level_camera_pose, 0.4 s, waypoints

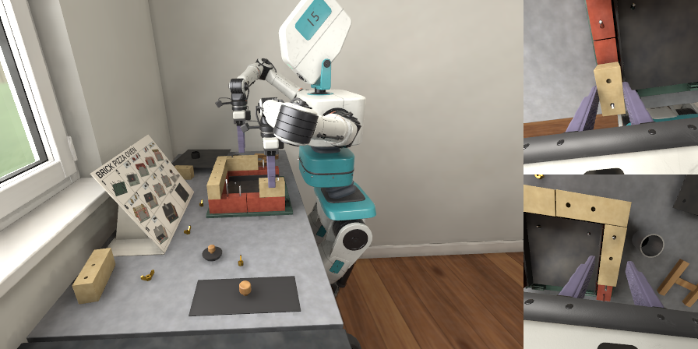R -99 351 1196, 0 100 1, -2 -1 100, 59. L 21 398 923, 0 100 0, -3 0 100, 44. Base. Camera 521, -1 37 93, 100 3 0
R475588549500600501498499600059 L505600481500600500497500600044 B500500500

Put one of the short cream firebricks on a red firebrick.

L505600481500600500497500600059
